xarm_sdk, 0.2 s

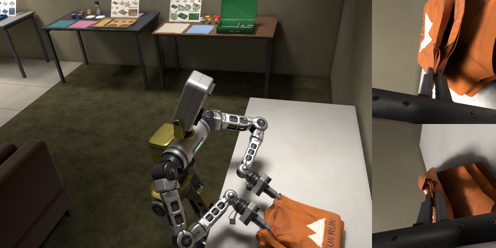R 500 -146 900, 91 -21 -35, -36 0 -93, 7. L 499 45 900, 91 -21 -35, -36 0 -93, 7. Base. Camera 690 -1084 2133, -41 71 -57, 89 45 -9
right.set_servo_cartesian([499.8, -146.1, 899.8, -110.6, -4.1, -101.3])
right.set_gripper_position(56)
left.set_servo_cartesian([499.1, 45.0, 899.7, -110.7, -4.2, -101.4])
left.set_gripper_position(52)
base.move(0.0, 0.0, 0.0)

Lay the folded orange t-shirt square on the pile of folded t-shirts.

right.set_servo_cartesian([492.8, -145.4, 887.8, -110.5, -4.1, -101.3])
right.set_gripper_position(46)
left.set_servo_cartesian([492.1, 45.7, 887.7, -110.7, -4.2, -101.4])
left.set_gripper_position(59)
base.move(-0.1, 0.0, 0.0)
